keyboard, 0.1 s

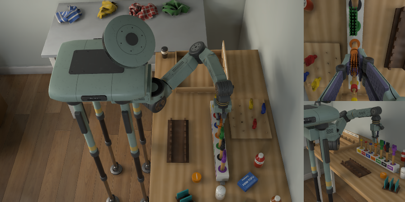R 249 1488 1079, 2 100 0, -100 2 3, 13. Base. Camera 1680, -5 77 63, 100 7 0

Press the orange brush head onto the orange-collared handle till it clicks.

> f2 x6
